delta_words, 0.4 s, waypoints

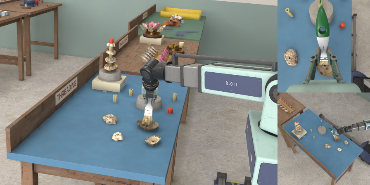R 90 622 1651, 5 81 59, 100 0 -8, 19. Base. Camera 730, 2 33 94, 100 -7 0

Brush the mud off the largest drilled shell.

R down 1 near 2 cw 1 close 19 B500500500
